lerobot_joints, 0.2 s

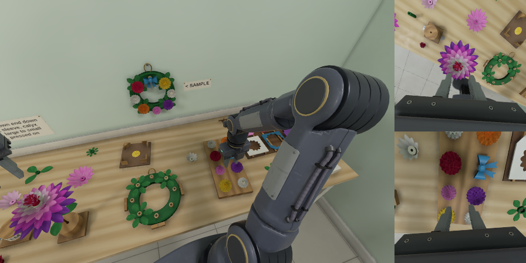R joints 11 14 -14 118 -22 43 -4, 350 -360 109, 0 0 -100, -9 -100 0, 36. L joints -20 14 -17 80 -16 88 15, 447 267 343, 0 0 -100, 20 -98 0, 36. Torso joints 507. Base. Camera 44 -38 723, 62 -33 -72, -47 -88 0
{"right_j1.pos": 10.5, "right_j2.pos": 13.7, "right_j3.pos": -14.3, "right_j4.pos": 117.7, "right_j5.pos": -22.2, "right_j6.pos": 42.7, "right_j7.pos": -3.8, "right_grip.pos": 33, "left_j1.pos": -20.0, "left_j2.pos": 13.6, "left_j3.pos": -17.4, "left_j4.pos": 79.9, "left_j5.pos": -15.8, "left_j6.pos": 88.4, "left_j7.pos": 15.2, "left_grip.pos": 33, "t1.pos": 507.1, "forward.pos": 0.0, "left.pos": 0.0, "turn_left.pos": 0.0}

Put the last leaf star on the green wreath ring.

{"right_j1.pos": 17.9, "right_j2.pos": 12.1, "right_j3.pos": -16.3, "right_j4.pos": 115.7, "right_j5.pos": -19.9, "right_j6.pos": 42.9, "right_j7.pos": -15.2, "right_grip.pos": 33, "left_j1.pos": -20.1, "left_j2.pos": 13.6, "left_j3.pos": -17.3, "left_j4.pos": 79.9, "left_j5.pos": -15.9, "left_j6.pos": 88.4, "left_j7.pos": 15.2, "left_grip.pos": 33, "t1.pos": 507.1, "forward.pos": 0.0, "left.pos": 0.0, "turn_left.pos": 0.0}
